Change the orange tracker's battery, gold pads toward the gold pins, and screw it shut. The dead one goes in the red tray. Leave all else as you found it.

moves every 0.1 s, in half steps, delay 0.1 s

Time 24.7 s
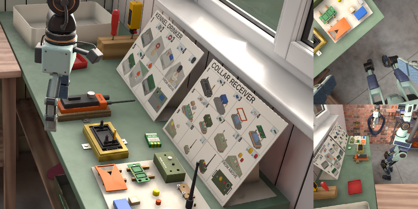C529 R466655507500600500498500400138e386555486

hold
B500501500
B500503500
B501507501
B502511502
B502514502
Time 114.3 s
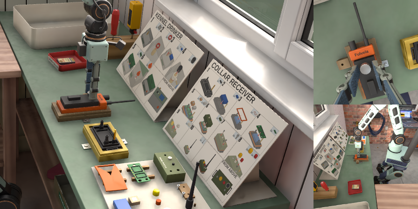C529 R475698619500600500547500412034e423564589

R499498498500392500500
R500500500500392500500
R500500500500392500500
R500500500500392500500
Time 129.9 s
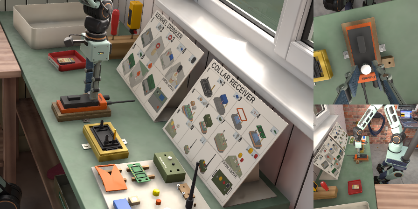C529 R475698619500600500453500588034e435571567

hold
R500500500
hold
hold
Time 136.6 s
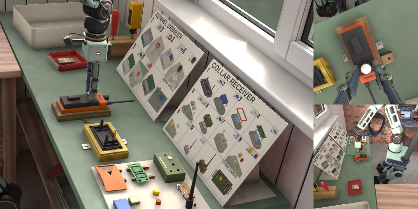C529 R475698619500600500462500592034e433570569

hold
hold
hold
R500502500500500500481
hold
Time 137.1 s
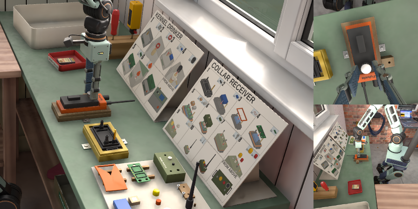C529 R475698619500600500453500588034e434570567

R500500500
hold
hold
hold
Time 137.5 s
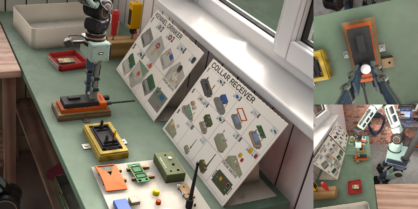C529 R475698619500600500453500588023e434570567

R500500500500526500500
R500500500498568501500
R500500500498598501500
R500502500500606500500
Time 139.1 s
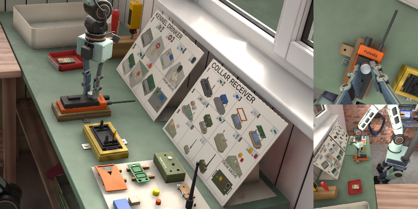C529 R475698619500600500581500442023e424564587

R500502500501608502500
R500502500501608502500
R500502500500608500500
R500504500500608500500
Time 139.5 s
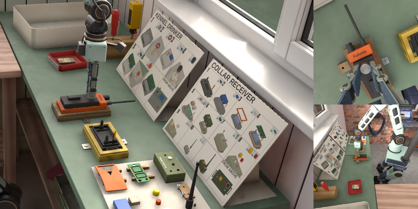C529 R475698619500600500513500401023e422564592

R500502500500608500500
R500502500500608500500
R500502500500606500500
R499502498500608500500
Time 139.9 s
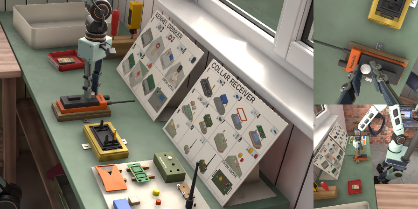C529 R475698619500600500437500423023e420564597

R499502498500584500500
R500502500500540500500
hold
hold
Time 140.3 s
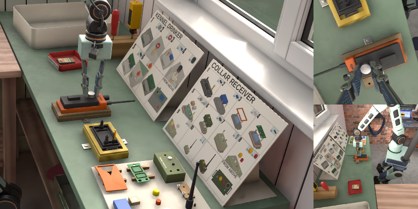C529 R475698619500600500404500471023e418564600

R500502500500498500511
hold
hold
hold
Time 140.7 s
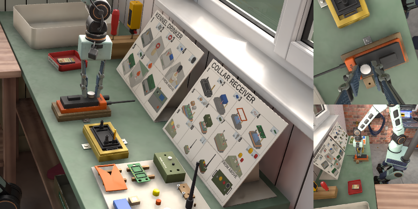C529 R475698619500600500404500471034e418565600

R500500500500492500500
R500500500500454500500
R500500500500414500500
R500498500502396499500
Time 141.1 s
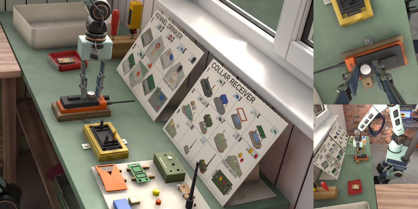C529 R475698619500600500410500457034e419564599

R500498500502392499500
R500498500500392500500
R500500500500392500500
R500500500500392500500
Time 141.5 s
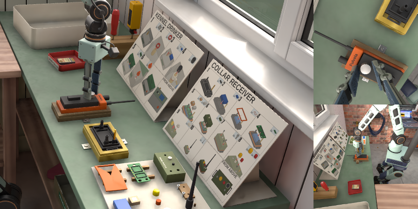C529 R475698619500600500478500403034e421564593

R499500498500392500500
R500500500500394500500
R500500500500392500500
R500500500500392500500
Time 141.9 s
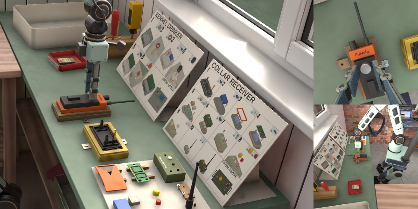C529 R475698619500600500547500412034e423564590

R500500500500392500500
R500500500500392500500
R500500500500392500500
R502500499500392500500
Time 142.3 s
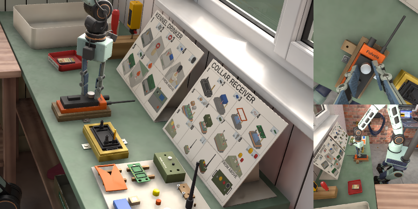C529 R475698619500600500599500484034e426565584

R502500499500392500500
R500500500500392500500
R500500500502394499500
R500500500502392499500
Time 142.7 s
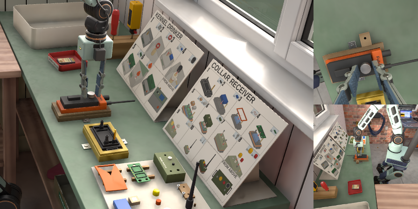C529 R475698619500600500585500553034e428566580

R500500500500392500500
R500502500500392500500e522512465
R500502500500392500500
R500500500500392500500
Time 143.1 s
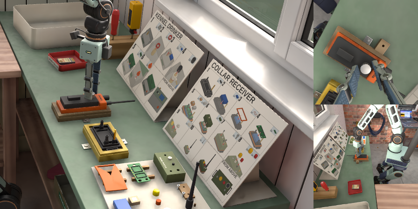C529 R475698619500600500520500598034e431568574

R500500500500398500500
R500500500500436500500
hold
hold
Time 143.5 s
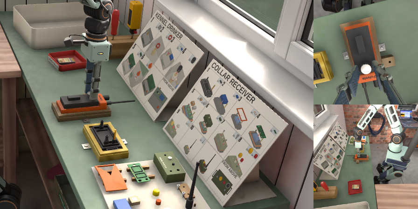C529 R475698619500600500454500589034e435571567

hold
R500500500500500500481
hold
hold
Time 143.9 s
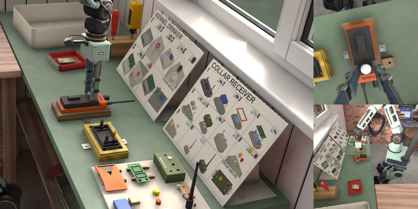C529 R475698619500600500453500588031e435571567

hold
hold
hold
R500500500500508500500
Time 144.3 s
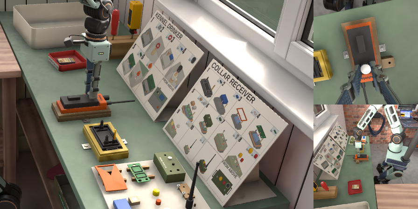C529 R475698619500600500453500588023e435571567

R500500500500546500490
R500502500500586500500
R500502500500604500500
R500502500500608500500
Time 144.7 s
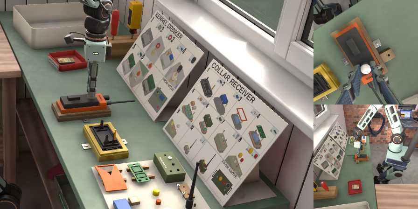C529 R475698619500600500504500600023e433568572

R500502500500610500500
R500504500500610500500
R500504500500610500500
R500504500500610500500
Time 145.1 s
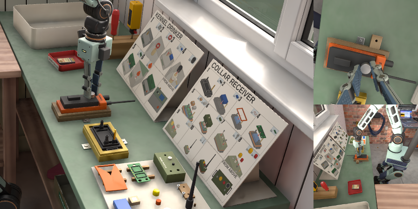C529 R475698619500600500576500565024e429566579

R500504500500610500500
R500504500500610500500
R500502500501610502500
R500502500501610502500
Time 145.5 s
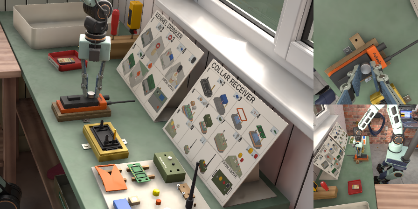C529 R475698619500600500599500490023e426565584

R500502500498610501500
R500502500498610501500
R500502500500610500500
R500502500500612500500
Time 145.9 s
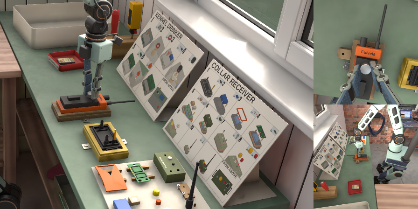C529 R475698619500600500561500421024e424564589

R500502500500612500500
R500502500500612500500
R500502500500612500500
R500502500498610501500
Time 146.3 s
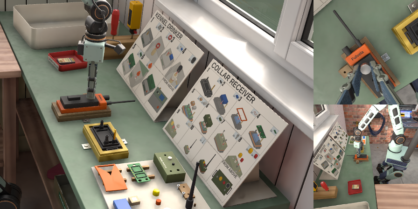C529 R475698619500600500493500400024e422564593

R500502500498608501500
R500502500500610500500
R500502500500612500500
R500502500500602500500
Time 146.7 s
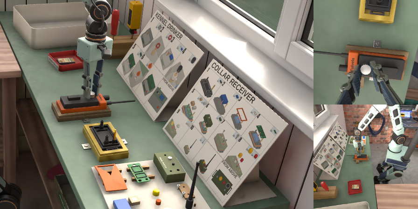C529 R475698619500600500417500445024e419564599

R500502500500564500500
R500502500500524500500
R500502500500506500500
hold
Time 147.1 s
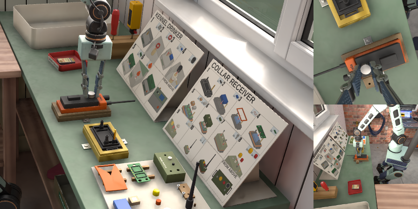C529 R475698619500600500405500470023e418564600

R500502500500502500522
hold
hold
hold
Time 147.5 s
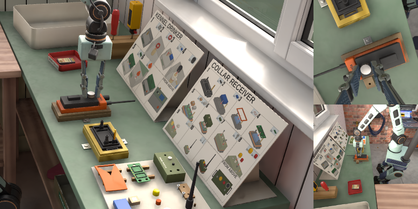C529 R475699619500600500404500471034e418564600

hold
hold
R500498500
R500480500
R500460500500494500535
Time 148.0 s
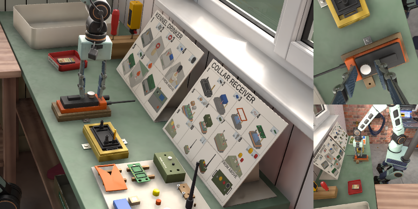C529 R475697619500600500404500471045e417564600

R500442500500470500500
R500432500500446500500
R502434499500442500500
R500450500500452500500
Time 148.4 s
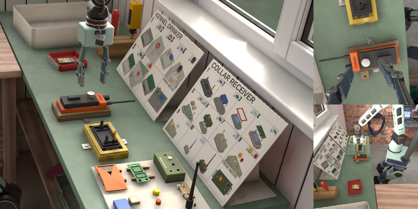C529 R475683619500600500418500442077e411560593

R500472500500474500500
hold
hold
hold
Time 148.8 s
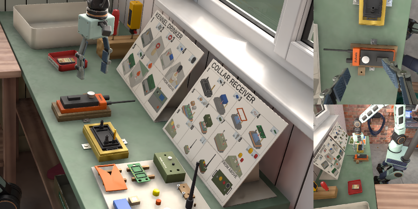C529 R475680619500600500426500433080e409559592

hold
hold
hold
hold
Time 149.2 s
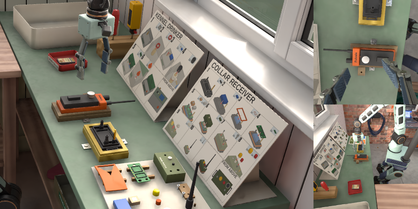C529 R475680619500600500425500433080e409559592

hold
hold
hold
hold
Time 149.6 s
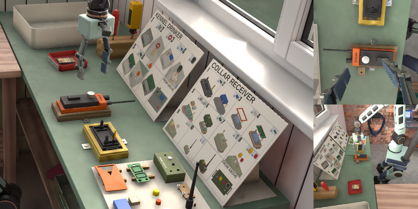C529 R475680619500600500425500433080e409559592

done
